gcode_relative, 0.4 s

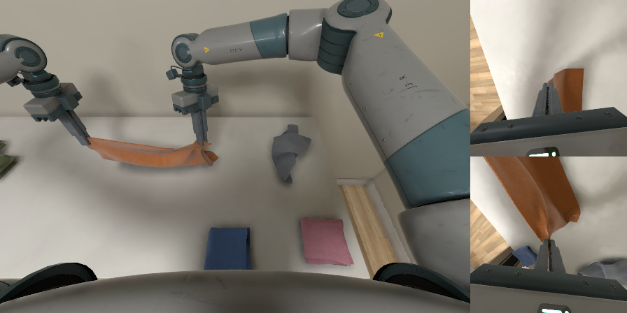R 516 111 1020, -31 0 -95, 71 -66 -23, 5. L 516 491 1021, -17 0 -99, 99 0 -17, 3. Base. Head 0 55. Camera 129 3 1489, 57 0 -82, 0 -100 0

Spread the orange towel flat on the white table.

T1 G91 G1 X-2.0 Y0.2 Z0.9 A0.0 B0.0 C0.0 S0.0
T2 G91 G1 X-1.1 Y1.2 Z0.4 A0.0 B0.0 C0.0 S0.0
